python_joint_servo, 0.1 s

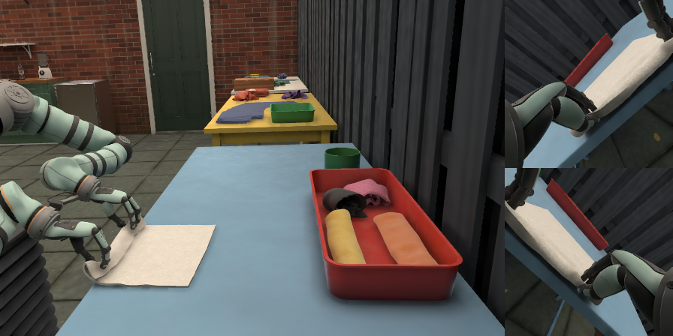R joints 44 36 -65 136 33 -128 123, 418 -78 28, 36 -1 -93, 93 0 36, 5, tips 12 28 105, 18 45 105, 3 46 106. L joints 54 44 -74 138 39 -128 135, 419 91 28, 36 0 -93, -93 0 -36, 4, tips 13 -31 104, 18 -47 105, 3 -47 105. Torso joints 190. Base. Camera 764 -780 425, -5 96 -29, 100 4 -4
right.servo_j([0.772, 0.635, -1.128, 2.373, 0.570, -2.240, 2.146])
right.gripper.move(0.005)
right.move_thumb(0.012, 0.028, 0.105)
right.move_index(0.018, 0.045, 0.105)
right.move_middle(0.003, 0.046, 0.106)
left.servo_j([0.945, 0.764, -1.288, 2.406, 0.678, -2.230, 2.351])
left.gripper.move(0.004)
left.move_thumb(0.013, -0.031, 0.104)
left.move_index(0.018, -0.047, 0.105)
left.move_middle(0.003, -0.047, 0.105)
torso.move(0.190)
base.move(0.000, 0.000, 0.000)

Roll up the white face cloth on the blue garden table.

right.servo_j([0.773, 0.601, -0.983, 2.351, 0.816, -2.289, 2.099])
right.gripper.move(0.000)
right.move_thumb(0.014, 0.042, 0.101)
right.move_index(0.017, 0.037, 0.103)
right.move_middle(0.004, 0.042, 0.104)
left.servo_j([0.981, 0.773, -1.185, 2.386, 0.907, -2.207, 2.308])
left.gripper.move(0.000)
left.move_thumb(0.014, -0.039, 0.101)
left.move_index(0.018, -0.041, 0.103)
left.move_middle(0.004, -0.044, 0.103)
